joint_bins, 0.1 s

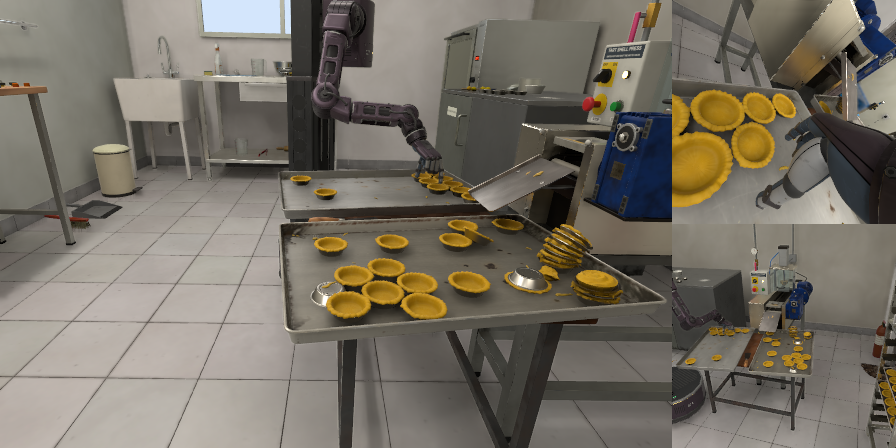R joints -4 35 -13 99 5 -61 52, 427 -313 57, 0 0 -100, 89 -46 0, 51, tips 12 -4 104, 12 83 105, 5 37 62, -8 34 55, -18 33 48. Torso joints 608. Base. Camera 561 -1525 359, -32 87 -37, 94 35 2

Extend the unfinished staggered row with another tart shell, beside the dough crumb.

112 136 136 135 132 136 129 163 128 128 128 128 128 128 128 128 128 128 128 128 128 128 128 128 128 128 128
